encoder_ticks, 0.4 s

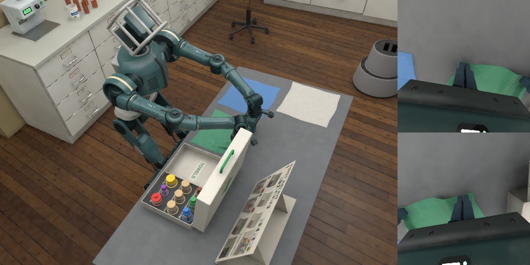R joints 81 3 -89 35 -95 83 34, 617 -85 14, -1 1 -100, -4 -100 -1, 2. L joints 84 0 -102 30 -82 79 29, 623 75 14, 0 0 -100, -2 -100 0, 2. Torso joints 332. Base. Camera 1033 -1070 1343, -37 56 -74, 88 48 -8
2972,2086,1030,2449,971,2992,2436,2,3009,2043,892,2386,1109,2950,2374,2,332,0,0,2048

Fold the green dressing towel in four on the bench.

2972,2106,1030,2489,969,2986,2456,0,3013,2054,891,2408,1109,2949,2386,0,332,0,0,2048
